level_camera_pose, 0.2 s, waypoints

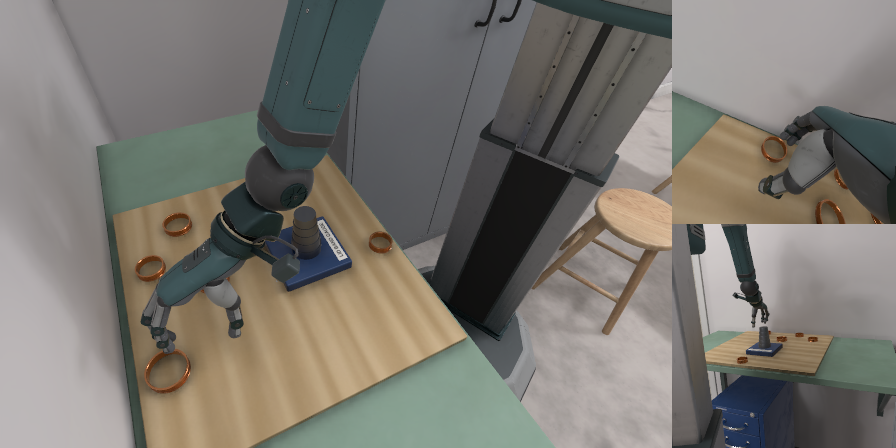R -163 472 241, -1 97 -26, -97 -7 -24, 66, tips 15 6 125, 21 87 126, 4 87 125. Base. Camera 560, 2 73 68, 100 -2 0
R459618310499597474403493476066t500500500i500500500m500500500 B500500500

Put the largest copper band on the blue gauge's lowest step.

R451622308501597475402496478066i500499500
